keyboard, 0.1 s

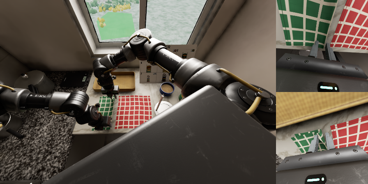R -188 616 348, 0 100 -1, 100 0 -1, 24. L -192 614 138, 17 98 0, 98 -17 0, 24. Base. Camera 643, 0 84 54, 100 0 0

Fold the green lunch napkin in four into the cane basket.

R> a1 r7 e2 L> a1 r9 q3 z21
